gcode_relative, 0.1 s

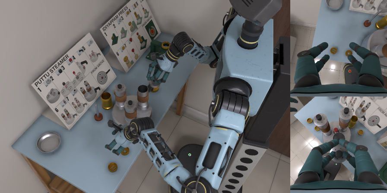R 385 -33 1039, 50 29 -82, 50 -87 0, 0, tips 19 -6 131, 19 7 131, -19 17 131, -19 -15 131. L 465 280 960, 55 -6 -83, -10 -99 0, 50, tips 19 33 131, 19 -33 131, -19 -33 131, -19 33 131. Base. Camera 186 820 2022, 16 -59 -79, -96 -26 0

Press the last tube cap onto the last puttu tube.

T1 G91 G1 X8.8 Y4.6 Z-1.3
T2 G91 G1 X0.0 Y0.0 Z0.0 A0.0 B0.0 C0.0 S50.7
